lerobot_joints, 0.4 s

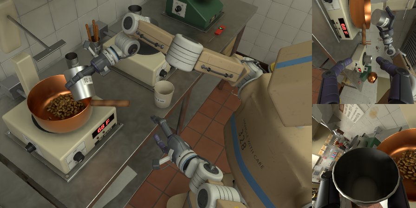R joints 122 -10 110 76 84 -40 -36, 641 -297 322, 85 44 -31, 4 -63 -78, 42, tips 0 -31 145, 0 28 145. L joints 126 16 -120 119 5 -21 -59, 391 -114 287, 34 -90 -27, 13 -24 96, 60, tips 0 38 146, 0 -38 147. Torso joints 470. Camera 526 345 961, -17 -63 -76, -98 19 7
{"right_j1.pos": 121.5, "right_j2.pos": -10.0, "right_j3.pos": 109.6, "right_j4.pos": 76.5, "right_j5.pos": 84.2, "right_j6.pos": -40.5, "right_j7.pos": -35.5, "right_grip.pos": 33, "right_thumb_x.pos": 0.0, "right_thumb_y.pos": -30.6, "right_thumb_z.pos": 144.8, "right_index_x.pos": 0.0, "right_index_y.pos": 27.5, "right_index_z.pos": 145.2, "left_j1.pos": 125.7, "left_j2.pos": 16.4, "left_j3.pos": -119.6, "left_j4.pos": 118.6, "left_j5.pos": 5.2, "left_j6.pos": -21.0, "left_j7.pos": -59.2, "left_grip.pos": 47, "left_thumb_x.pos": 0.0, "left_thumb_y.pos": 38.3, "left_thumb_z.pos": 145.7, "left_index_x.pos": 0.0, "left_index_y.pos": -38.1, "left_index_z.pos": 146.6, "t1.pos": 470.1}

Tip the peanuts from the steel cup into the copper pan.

{"right_j1.pos": 136.8, "right_j2.pos": 0.5, "right_j3.pos": 122.9, "right_j4.pos": 98.6, "right_j5.pos": 84.3, "right_j6.pos": -21.0, "right_j7.pos": -66.7, "right_grip.pos": 21, "right_thumb_x.pos": 0.0, "right_thumb_y.pos": -18.2, "right_thumb_z.pos": 142.1, "right_index_x.pos": 0.0, "right_index_y.pos": 7.0, "right_index_z.pos": 139.5, "left_j1.pos": 125.9, "left_j2.pos": 16.4, "left_j3.pos": -119.5, "left_j4.pos": 118.5, "left_j5.pos": 5.0, "left_j6.pos": -20.9, "left_j7.pos": -59.0, "left_grip.pos": 48, "left_thumb_x.pos": 0.0, "left_thumb_y.pos": 38.2, "left_thumb_z.pos": 145.5, "left_index_x.pos": 0.0, "left_index_y.pos": -38.0, "left_index_z.pos": 146.7, "t1.pos": 468.8}
